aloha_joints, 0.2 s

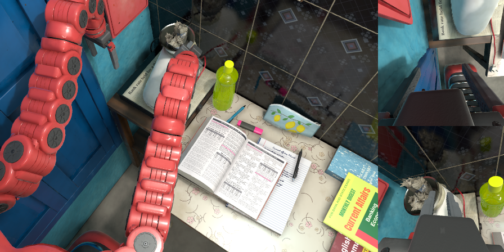R joints 32 26 -29 9 -8 -21 31, 856 2 353, 75 33 -58, 2 -88 -48, 21. L joints -32 36 24 5 -14 -40 -21, 676 224 331, 0 0 -100, 0 -100 0, 80. Torso joints 684. Camera 255 -371 1250, 36 23 -90, 55 -83 1
[-0.561, 0.621, 0.416, 0.079, -0.248, -0.691, -0.370, 1.00, 0.563, 0.451, -0.506, 0.155, -0.143, -0.370, 0.549, 0.26, 0.684]

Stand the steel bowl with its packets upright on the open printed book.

[-0.562, 0.621, 0.416, 0.079, -0.247, -0.691, -0.370, 1.00, 0.559, 0.466, -0.507, 0.129, -0.132, -0.332, 0.498, 0.26, 0.684]
